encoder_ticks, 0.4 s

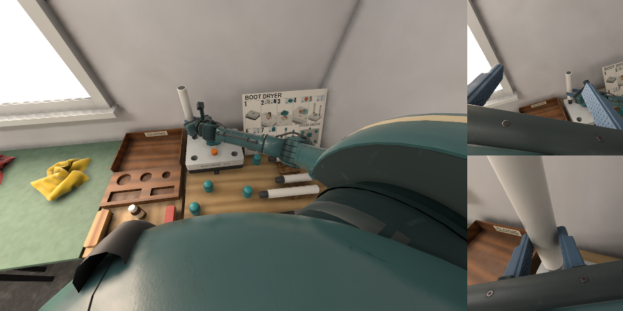R joints 43 27 -56 73 -11 -33 -113, 700 -180 962, 94 8 -34, 8 -100 0, 34. L joints 69 39 -12 133 -115 88 9, 424 144 1418, 80 -57 -18, -59 -71 -38, 110. Torso joints 496. Base. Head -32 50. Camera 95 -40 1419, 54 -33 -77, -52 -85 0
2542,2355,1409,2876,1918,1671,767,34,2830,2488,1912,3563,740,3045,2155,110,496,0,0,2048,1688,2621

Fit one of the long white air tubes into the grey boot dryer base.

2535,2354,1415,2874,1909,1678,775,25,2830,2488,1912,3564,740,3045,2155,110,496,0,0,2048,1688,2621
